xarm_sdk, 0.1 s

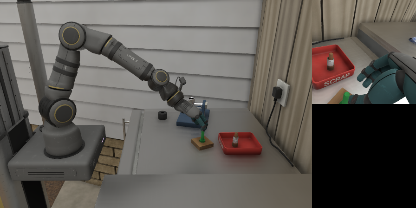R 566 -18 92, 43 27 -86, 53 -84 1, 24, tips 13 20 105, 18 58 105, 3 57 105. Base. Camera 423 -787 501, -2 92 -39, 100 1 -1
arm.set_servo_cartesian([565.9, -17.8, 91.6, 179.5, -30.5, 32.6])
arm.set_gripper_position(257)
arm.move_thumb(12.6, 20.5, 104.6)
arm.move_index(18.0, 57.8, 105.2)
arm.move_middle(3.3, 57.2, 104.7)
base.move(0.0, 0.0, 0.0)

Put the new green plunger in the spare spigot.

arm.set_servo_cartesian([562.2, -17.8, 88.1, 179.7, -30.3, 32.4])
arm.move_thumb(13.1, 20.6, 103.8)
arm.move_index(18.0, 58.2, 105.1)
arm.move_middle(3.3, 57.3, 104.7)
